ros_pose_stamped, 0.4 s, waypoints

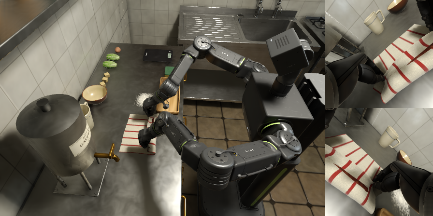R 592 -63 955, -1 0 -100, 100 3 -1, 0, tips 14 33 105, 20 44 106, 4 40 105, -10 39 103, -23 40 92. L 583 112 953, 0 0 -100, -100 -2 0, 0, tips 11 -33 105, 14 -42 105, 3 -39 106, -11 -38 102, -23 -40 92. Base. Camera 465 654 1759, 6 -69 -72, -100 -10 1
right_pose: {position: {x: 0.5923, y: -0.0633, z: 0.9545}, orientation: {x: -0.698, y: -0.716, z: 0.002, w: 0.003}}
right_gripper: {position: 0.0000}
right_thumb: {thumb_x: 0.0141, thumb_y: 0.0335, thumb_z: 0.1051}
right_index: {index_x: 0.0199, index_y: 0.0436, index_z: 0.1060}
right_middle: {middle_x: 0.0039, middle_y: 0.0399, middle_z: 0.1052}
right_ring: {ring_x: -0.0105, ring_y: 0.0387, ring_z: 0.1026}
right_little: {little_x: -0.0229, little_y: 0.0396, little_z: 0.0921}
left_pose: {position: {x: 0.5831, y: 0.1120, z: 0.9532}, orientation: {x: 0.714, y: -0.700, z: -0.002, w: 0.001}}
left_gripper: {position: 0.0000}
left_thumb: {thumb_x: 0.0113, thumb_y: -0.0326, thumb_z: 0.1053}
left_index: {index_x: 0.0144, index_y: -0.0424, index_z: 0.1053}
left_middle: {middle_x: 0.0030, middle_y: -0.0391, middle_z: 0.1058}
left_ring: {ring_x: -0.0110, ring_y: -0.0383, ring_z: 0.1021}
left_little: {little_x: -0.0227, little_y: -0.0402, little_z: 0.0920}
base: {forward: 0.0000, left: 0.0000, turn_left: 0.000}

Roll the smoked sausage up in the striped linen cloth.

right_pose: {position: {x: 0.5970, y: -0.0633, z: 0.9515}, orientation: {x: -0.698, y: -0.716, z: 0.000, w: 0.001}}
right_thumb: {thumb_x: 0.0152, thumb_y: 0.0540, thumb_z: 0.0963}
right_index: {index_x: 0.0163, index_y: 0.0316, index_z: 0.1006}
right_middle: {middle_x: 0.0041, middle_y: 0.0355, middle_z: 0.1032}
right_ring: {ring_x: -0.0105, ring_y: 0.0395, ring_z: 0.1026}
right_little: {little_x: -0.0236, little_y: 0.0404, little_z: 0.0920}
left_pose: {position: {x: 0.5873, y: 0.1126, z: 0.9502}, orientation: {x: 0.715, y: -0.699, z: -0.001, w: 0.000}}
left_thumb: {thumb_x: 0.0146, thumb_y: -0.0538, thumb_z: 0.0967}
left_index: {index_x: 0.0160, index_y: -0.0300, index_z: 0.1008}
left_middle: {middle_x: 0.0040, middle_y: -0.0333, middle_z: 0.1029}
left_ring: {ring_x: -0.0109, ring_y: -0.0385, ring_z: 0.1021}
left_little: {little_x: -0.0227, little_y: -0.0409, little_z: 0.0920}
base: {forward: 0.0001, left: 0.0000, turn_left: 0.000}
